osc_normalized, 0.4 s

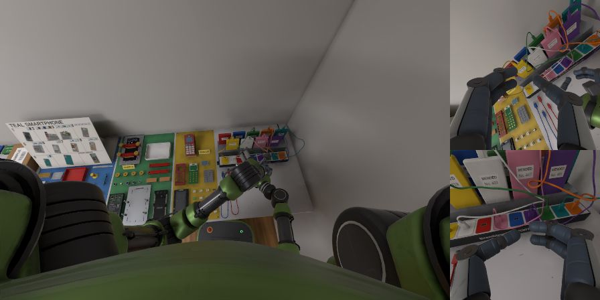R 459 -174 94, 89 -5 -46, -3 -100 5, 13, tips 0 -15 129, 12 14 131, -12 14 131. L 429 -91 288, 83 7 -56, -34 -73 -59, 25, tips 0 22 145, 12 -20 147, -12 -20 147. Base. Head 3 62. Camera 94 2 953, 47 2 -88, 5 -100 0

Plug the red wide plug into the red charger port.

[-0.109, 0.219, -0.100, -0.036, 0.415, 0.109, 0.80, 0.000, 0.000, 0.000, 0.000, 0.000, 0.000, 0.000, 0.000, 0.000, -0.435, 0.291, -0.333, 0.033, 0.060, -0.035, 0.59, 0.000, 0.000, 0.000, 0.000, 0.000, 0.000, 0.000, 0.000, 0.000, 0.000, 0.000, 0.000, 0.000, 0.000]
